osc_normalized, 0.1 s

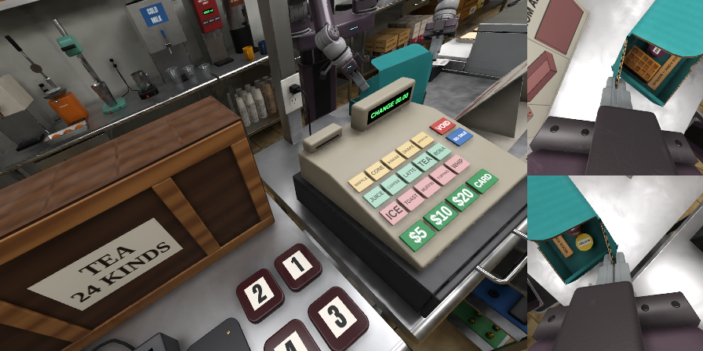R 601 -161 186, 29 49 -82, 92 -39 10, 5. L 565 159 188, 39 -42 -82, -82 -56 -10, 2. Base. Camera 1324 -667 579, -75 5 -66, 26 94 -22

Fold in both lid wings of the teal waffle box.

[-0.032, 0.021, -0.008, 0.025, -0.005, -0.193, 0.95, -0.035, -0.033, -0.006, -0.022, -0.008, 0.195, 0.91, 0.000, 0.000, 0.000]
